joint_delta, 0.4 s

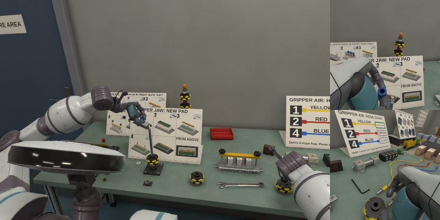R joints 121 96 -85 115 -125 67 -85, 660 -629 67, 33 19 -93, 49 -87 0, 21, tips 24 30 133, 25 87 135, 9 54 93. L joints 127 46 -64 117 72 -77 89, 729 35 291, 7 -54 -84, -99 -12 0, 7, tips 24 -38 133, 27 -75 136, 8 -56 79. Torso joints 298. Base. Camera -213 -333 798, 88 24 -41, 23 -97 -6

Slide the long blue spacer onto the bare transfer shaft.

R501499498500498500501500t500500500i500500500m500500499 L500483497496490496511493t500497499i501504498m500500500 B500500500
